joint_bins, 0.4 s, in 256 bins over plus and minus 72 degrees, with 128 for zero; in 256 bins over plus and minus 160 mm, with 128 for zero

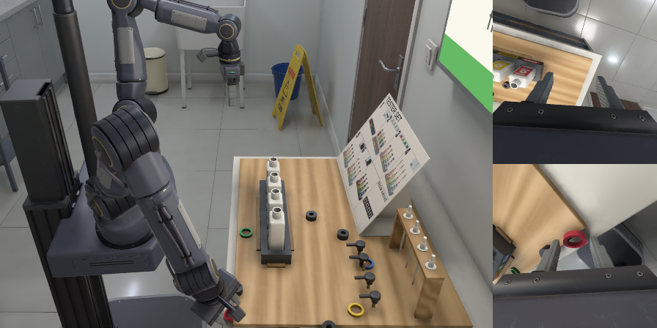R joints 52 24 -1 122 30 27 144, 312 -378 29, 27 33 -90, -65 -63 -43, 47. L joints -16 0 -8 106 -20 77 18, 360 249 294, 0 0 -100, -9 100 0, 67. Torso joints 539. Base. Camera 292 -1119 907, 7 84 -53, 100 -9 0

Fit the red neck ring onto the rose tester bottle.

128 129 128 128 128 128 128 56 128 128 128 128 128 128 128 156 128 128 128 128
